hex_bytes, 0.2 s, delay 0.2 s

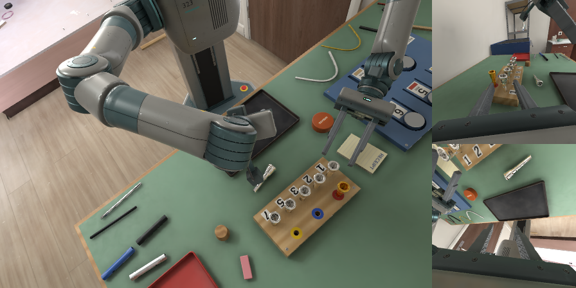R -12 562 383, 11 73 67, -98 19 -5, 60. L 200 655 310, -53 27 -80, -84 -3 54, 55. Camera 735, -15 86 49, 99 17 0

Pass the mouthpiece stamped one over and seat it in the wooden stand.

80080080080080080087688A801755800800800889
